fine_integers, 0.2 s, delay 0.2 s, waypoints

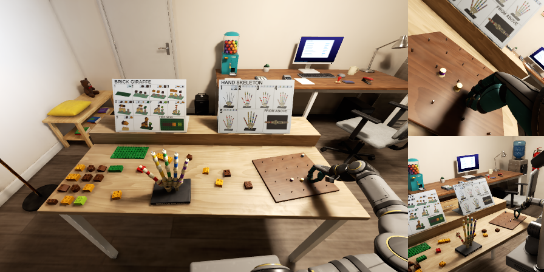R 445 -389 793, 1 14 -99, 100 -4 0, 5, tips 13 30 105, 20 46 105, 5 49 106. Base. Camera 25 151 1415, 78 -6 -62, -7 -100 0
44474,-38871,79329,-21887,-21130,-1567,472,1287,3008,10460,2008,4631,10528,486,4851,10575,0,0,0

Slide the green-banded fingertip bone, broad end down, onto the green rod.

44433,-38903,79999,-21885,-21129,-1567,0,1347,3524,10302,1949,4455,10542,475,4513,10448,26,49,0
